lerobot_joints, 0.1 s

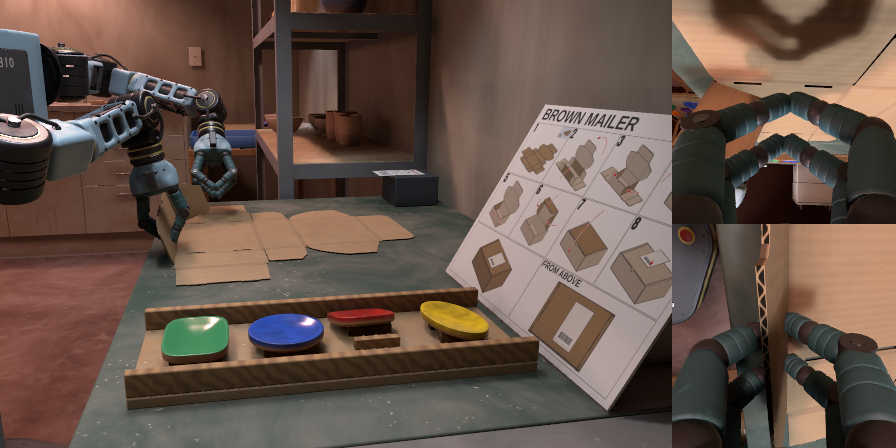R joints 67 -4 -84 97 56 -95 68, 348 135 31, 19 10 -98, 86 46 21, 0, tips 19 -7 130, 19 6 130, -19 5 130, -19 -7 130. L joints 87 120 -102 122 -59 61 19, 319 379 64, 28 -55 -78, 87 48 -3, 0, tips 19 9 125, 19 -2 122, -19 -5 124, -19 6 124. Torso joints 582. Base. Camera 909 -804 306, -25 94 -24, 97 26 0
{"right_j1.pos": 66.8, "right_j2.pos": -3.6, "right_j3.pos": -84.1, "right_j4.pos": 97.4, "right_j5.pos": 55.9, "right_j6.pos": -95.4, "right_j7.pos": 68.2, "right_grip.pos": 0, "right_thumb_x.pos": 18.6, "right_thumb_y.pos": -6.5, "right_thumb_z.pos": 129.6, "right_index_x.pos": 18.6, "right_index_y.pos": 5.6, "right_index_z.pos": 130.5, "right_middle_x.pos": -18.6, "right_middle_y.pos": 5.3, "right_middle_z.pos": 130.4, "right_ring_x.pos": -18.6, "right_ring_y.pos": -6.9, "right_ring_z.pos": 129.9, "left_j1.pos": 87.3, "left_j2.pos": 119.6, "left_j3.pos": -102.3, "left_j4.pos": 122.5, "left_j5.pos": -59.4, "left_j6.pos": 61.0, "left_j7.pos": 19.0, "left_grip.pos": 0, "left_thumb_x.pos": 18.5, "left_thumb_y.pos": 8.9, "left_thumb_z.pos": 125.0, "left_index_x.pos": 18.6, "left_index_y.pos": -2.1, "left_index_z.pos": 122.5, "left_middle_x.pos": -18.6, "left_middle_y.pos": -5.1, "left_middle_z.pos": 124.2, "left_ring_x.pos": -18.6, "left_ring_y.pos": 5.7, "left_ring_z.pos": 124.5, "t1.pos": 582.5, "forward.pos": 0.0, "left.pos": 0.0, "turn_left.pos": 0.0}

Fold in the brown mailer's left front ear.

{"right_j1.pos": 65.6, "right_j2.pos": 3.6, "right_j3.pos": -83.9, "right_j4.pos": 107.0, "right_j5.pos": 55.9, "right_j6.pos": -96.7, "right_j7.pos": 70.6, "right_grip.pos": 0, "right_thumb_x.pos": 18.8, "right_thumb_y.pos": 20.7, "right_thumb_z.pos": 111.5, "right_index_x.pos": 18.6, "right_index_y.pos": -35.6, "right_index_z.pos": 94.0, "right_middle_x.pos": -18.6, "right_middle_y.pos": -35.6, "right_middle_z.pos": 94.0, "right_ring_x.pos": -18.6, "right_ring_y.pos": 31.9, "right_ring_z.pos": 95.8, "left_j1.pos": 86.7, "left_j2.pos": 111.7, "left_j3.pos": -98.0, "left_j4.pos": 113.5, "left_j5.pos": -53.1, "left_j6.pos": 69.6, "left_j7.pos": 28.6, "left_grip.pos": 28, "left_thumb_x.pos": 18.5, "left_thumb_y.pos": 23.6, "left_thumb_z.pos": 131.2, "left_index_x.pos": 18.6, "left_index_y.pos": -24.0, "left_index_z.pos": 131.6, "left_middle_x.pos": -18.6, "left_middle_y.pos": -24.0, "left_middle_z.pos": 131.4, "left_ring_x.pos": -18.6, "left_ring_y.pos": 23.8, "left_ring_z.pos": 131.6, "t1.pos": 582.5, "forward.pos": 0.0, "left.pos": 0.1, "turn_left.pos": 0.0}
